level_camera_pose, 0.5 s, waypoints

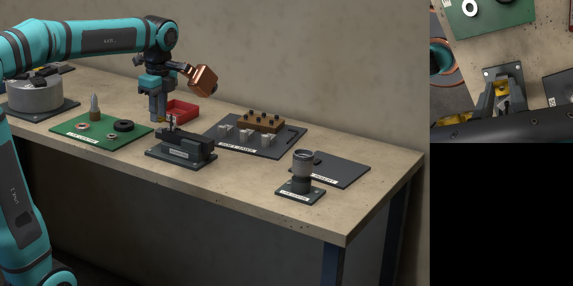R -134 718 1761, -1 100 0, 55 0 83, 24. Base. Camera 1679, 1 41 91, 100 -2 0
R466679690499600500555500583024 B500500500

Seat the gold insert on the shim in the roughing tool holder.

R467682690500600500555500583000
